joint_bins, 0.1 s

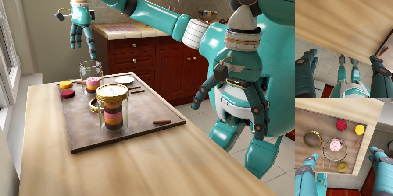R joints 126 99 -78 91 103 -109 117, 475 -457 174, -1 -7 -100, -10 -99 7, 126, tips 0 -74 145, 12 72 147, -12 72 146. L joints 127 59 -70 105 -71 98 -13, 462 91 130, 0 0 -100, 0 -100 0, 126, tips 0 75 145, 12 -74 147, -12 -74 147. Torso joints 370. Base. Camera 857 243 363, -64 -63 -45, -71 71 2

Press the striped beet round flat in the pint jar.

127 129 128 124 129 129 122 255 128 128 128 128 128 128 128 128 128 128 128 128 128 128 128 128 255 128 128 128 128 128 128 128 128 128 128 128 128 128
